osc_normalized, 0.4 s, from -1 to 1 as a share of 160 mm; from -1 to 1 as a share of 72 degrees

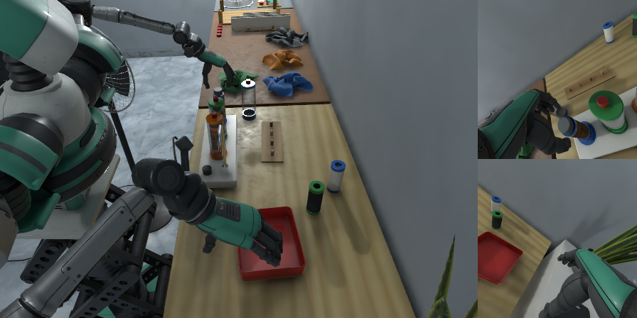R 421 -251 304, 0 0 -100, 100 0 0, 96, tips 15 -12 123, 21 106 124, 4 106 125, -13 107 122, -28 104 102. L 336 514 208, -1 0 -100, -99 -13 1, 62, tips 15 -9 125, 21 -85 126, 4 -85 125, -12 -86 122, -28 -88 109. Base. Camera 440 -583 806, -3 75 -66, 100 0 -4

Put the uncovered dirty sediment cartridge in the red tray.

[0.000, 0.000, 0.000, 0.000, 0.000, 0.000, -1.00, 0.000, 0.000, 0.000, 0.000, 0.000, 0.000, 0.000, 0.000, 0.000, 0.000, 0.000, 0.000, 0.000, 0.000, 0.000, -0.008, 0.007, -0.213, 0.000, 0.000, 0.000, -0.21, -0.001, -0.014, 0.000, 0.000, 0.012, 0.000, 0.000, 0.024, 0.000, 0.000, 0.018, 0.000, 0.000, 0.015, 0.000, 0.000, 0.000, 0.000]
